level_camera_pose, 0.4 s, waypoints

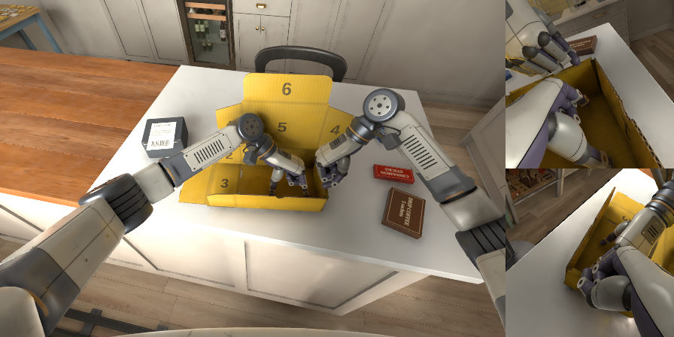R 204 518 352, 14 95 -28, -99 15 1, 0, tips 33 66 104, 21 42 64, 5 40 64, -10 38 59, -22 38 55. L 108 568 358, 12 93 -34, -99 14 5, 58, tips 15 6 124, 15 -91 128, 6 -43 71, -10 -40 63, -21 -39 57. Base. Head 0 52. Camera 592, 0 79 62, 100 0 0
R551630338514595472401515501000t500500500i500500500m500500500r500500500l500500500 L527642339512593466401514505058t500500500i500500500m500500500r500500500l500500500 B500500500 E500500

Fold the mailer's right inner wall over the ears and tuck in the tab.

R552630338515595472401516501000t499494505r500499500l500499500 L527645339514593465401516504043t500495501i500496499m500499495r499498495l500499497
